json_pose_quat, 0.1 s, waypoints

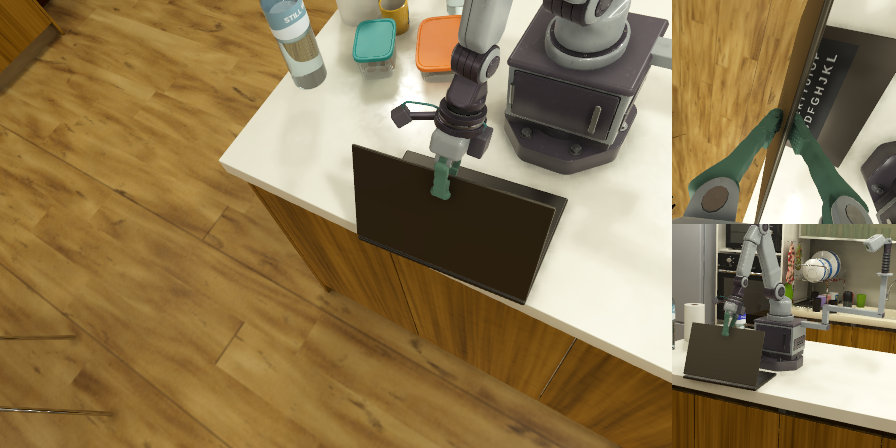R 331 -85 200, 33 -8 -94, -94 -6 -32, 5. Camera 695 145 887, -29 -43 -85, -53 81 -24
{"arm": {"position": [0.331, -0.085, 0.200], "rotation": [0.085, -0.713, 0.679, -0.150], "gripper": 0.005}}

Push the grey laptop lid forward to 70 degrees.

{"arm": {"position": [0.332, -0.085, 0.200], "rotation": [0.086, -0.714, 0.679, -0.151], "gripper": 0.039}}
